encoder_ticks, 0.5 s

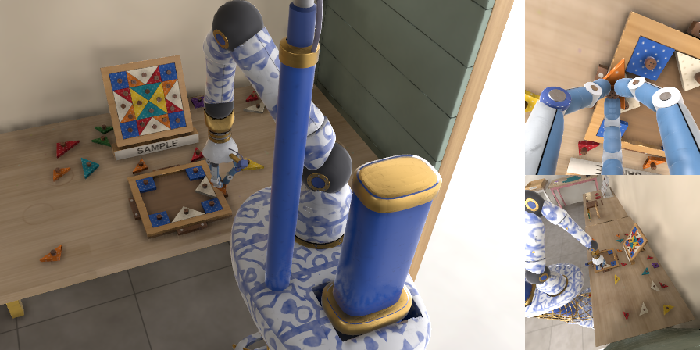R joints -48 32 -29 131 36 25 -91, 370 122 71, -1 -1 -100, 18 98 -2, 8, tips 0 -11 146, 10 5 146, -12 7 146. Torso joints 577. Base. Camera -702 492 1107, 68 -31 -67, -38 -92 4
1507,2415,1719,3544,2461,2333,1013,8,0,-11,146,10,5,146,-12,7,146,577,0,0,2048

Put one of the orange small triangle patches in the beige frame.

1424,2456,1781,3484,2427,2337,959,0,0,-1,141,-4,-2,138,1,-1,138,577,0,0,2048
